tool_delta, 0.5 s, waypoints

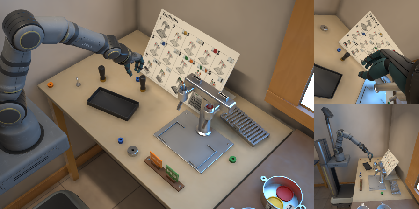R -78 983 1082, 1 100 2, 70 -2 71, 19, tips 13 23 105, 20 55 106, 6 55 105. Base. Camera 1198, 1 73 68, 100 -1 0

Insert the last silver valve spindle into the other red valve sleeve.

R680449585501501476500t500501500i500500500m500500500 B500500500
